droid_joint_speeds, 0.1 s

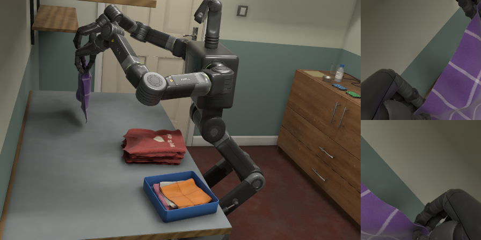R joints 99 47 -71 101 65 -76 37, 572 -190 314, 23 -2 -97, 94 27 21, 0, tips 16 45 121, 22 57 125, 4 55 123, -13 53 122, -27 54 109. L joints 90 24 -61 91 64 -80 39, 559 18 283, 5 -14 -99, -90 42 -10, 0, tips 15 -41 125, 22 -51 126, 4 -49 126, -13 -47 122, -28 -49 110. Torso joints 276. Base. Camera 593 1613 784, -26 -88 -40, -96 23 13

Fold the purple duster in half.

[-0.08, -0.07, -0.04, -0.16, -0.02, 0.06, -0.08, 1.00, 0.000, 0.000, 0.000, 0.000, 0.000, 0.000, 0.000, 0.000, 0.000, 0.000, 0.000, 0.000, 0.000, 0.000, 0.000, 0.06, -0.08, -0.11, -0.12, -0.23, 0.03, -0.11, 1.00, 0.000, 0.000, 0.000, 0.000, 0.000, 0.000, 0.000, 0.000, 0.000, 0.000, 0.000, 0.000, 0.000, 0.000, 0.000, 0.000, 0.000, 0.000, 0.00]
